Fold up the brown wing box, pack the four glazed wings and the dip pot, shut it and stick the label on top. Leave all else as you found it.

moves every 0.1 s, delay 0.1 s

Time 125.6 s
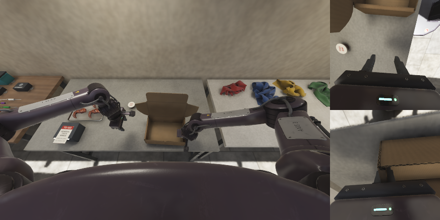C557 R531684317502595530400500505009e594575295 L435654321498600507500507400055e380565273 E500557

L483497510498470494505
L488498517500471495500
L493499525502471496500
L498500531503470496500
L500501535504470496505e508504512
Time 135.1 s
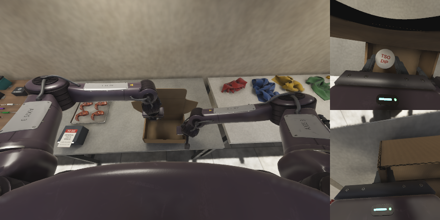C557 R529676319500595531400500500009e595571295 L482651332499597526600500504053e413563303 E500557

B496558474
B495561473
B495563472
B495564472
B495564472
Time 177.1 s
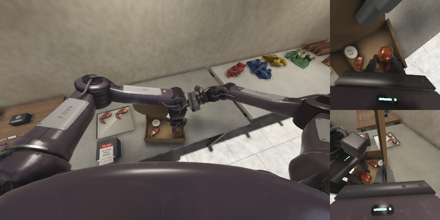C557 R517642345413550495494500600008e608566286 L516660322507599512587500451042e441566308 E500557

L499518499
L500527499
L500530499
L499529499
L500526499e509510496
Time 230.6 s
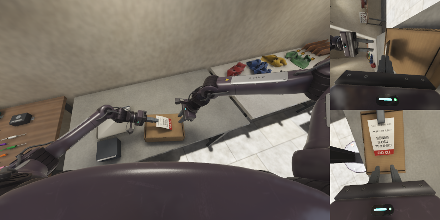C557 R519650328466594498494500600030e599543297 L488652326593537504463593498000e392600258 E500557

R472527496 L496520499
R475527497 L495519498
R482524498 L496515499
R489519499 L498511499
R496514499 L499506499
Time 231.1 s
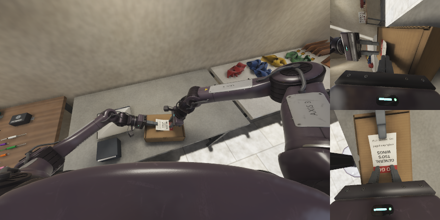C557 R506665327466594498495500600030e587553304 L486663326593537505463593498000e396602259 E500557

R500509498 L500501498500500501515
R501507498
hold
hold
hold
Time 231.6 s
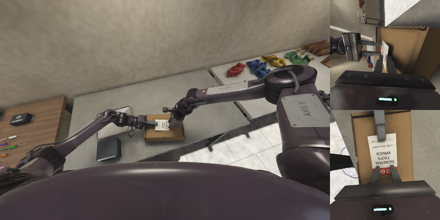C557 R505667328466594499495499600030e585555306 L486664326593537505463593499014e396602260 E500557

hold
hold
L494499499
R501506498 L487497499500500500503
R500501498 L478492499
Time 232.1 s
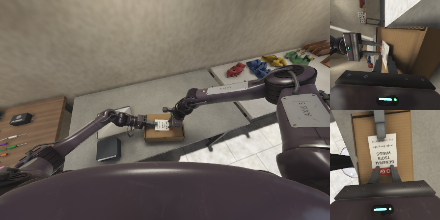C557 R505666328465594499495499600030e584555306 L484663326593537505463593498015e395602261 E500557

R498495498 L471486499500500500511
R487493498 L464480498
R477494497e480499508 L460475496500501500510
R479500496 L457472496
R488506498 L458472497500500500504
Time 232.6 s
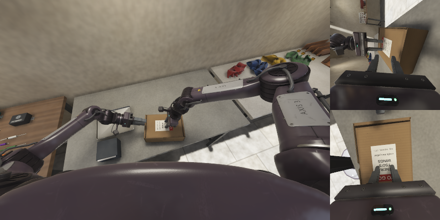C557 R499665326466594498495500600030e581555307 L466653325593537504463593499035e386593255 E500557

R496508499 L467477497
R501506499 L477483498
R501500498500500500500 L489491499
R498493498
R484489499
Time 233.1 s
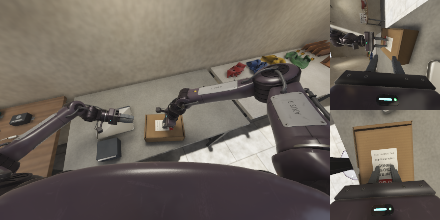C557 R496666326466594499495500600030e578556308 L452645325593538505463593498040e379584252 E500557

R471491498 L501499498
R476501496
R490510498
R499511499
R502509500e493505501
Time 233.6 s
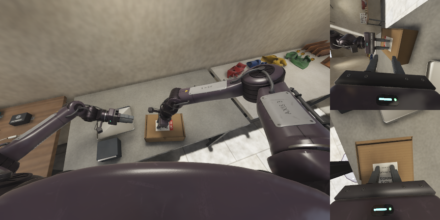C557 R487666326466594498495500600030e571558309 L452645324593537504463593498040e379584252 E500557

R502507499
hold
hold
hold
hold
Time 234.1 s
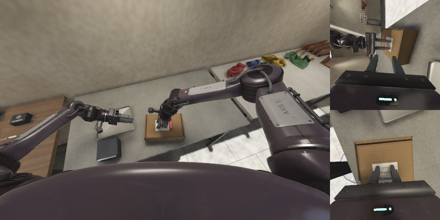C557 R486667327466594499495499600030e570558310 L452645325593537504463593498040e379584253 E500557

hold
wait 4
R503493499
R506480499499500500503
R518469499 L501499500
R533467499500500500504e531475493
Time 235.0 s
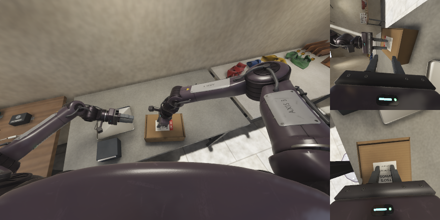C557 R489661326466594499495500600030e572556309 L452645324593537504463593498040e379584252 E500557

R543470500e535476487
R546475500499500500503e537478485
R547478501 Le503503503
R547479501
R547478501
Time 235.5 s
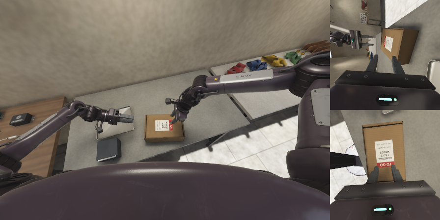C557 R512647327466594498495500600037e592543302 L452645325593537504463593499040e379584252 E500557

R546478501500500500504
R538483500e522489479
R527488499
R513494500
hold
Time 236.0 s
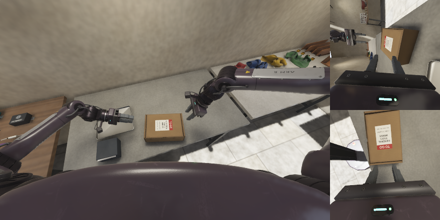C557 R531637328466594498495500600041e608537289 L451644325593537504463593498040e379584252 E500557

R500500499
hold
L501499498
R501499499
hold
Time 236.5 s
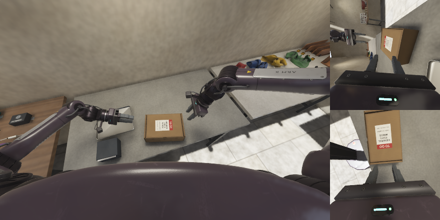C557 R532637328466594498495500600041e609537288 L452645325593537504463593498040e379584252 E500557

hold
hold
hold
hold
hold
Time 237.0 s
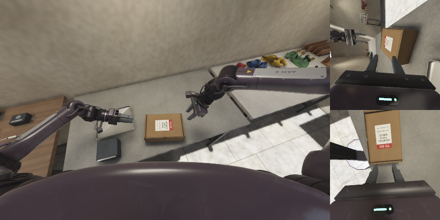C557 R532637328466594498495500600041e608537288 L452645325593537504463593498040e379584252 E500557

hold
hold
hold
hold
hold
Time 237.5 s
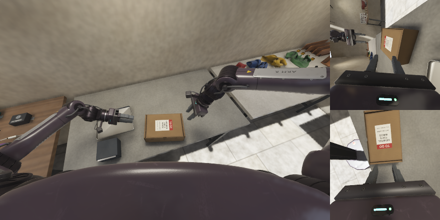C557 R531637328466594498495500600041e608537288 L452644325593537504463593498040e379584252 E500557

done
